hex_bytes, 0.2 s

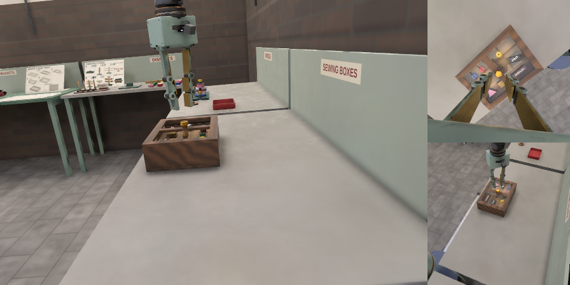R -115 155 916, 0 100 1, -76 0 -65, 40. Base. Camera 328, -3 31 95, 100 9 0

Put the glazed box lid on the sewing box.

8027FC6A5800800800C62800800800
